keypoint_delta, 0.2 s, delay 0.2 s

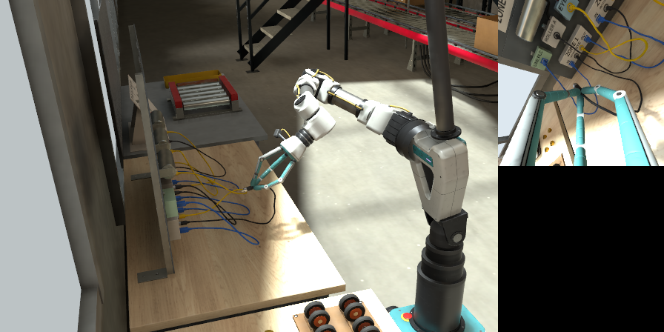R -33 792 1521, -76 59 -27, 55 81 20, 3, tips 0 -7 198, 9 3 199, -7 2 200. Base. Camera 986, -3 43 90, 100 7 0

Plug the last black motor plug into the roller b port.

R460468586499503512495496509t500501500i494499498m507497498 B500500500
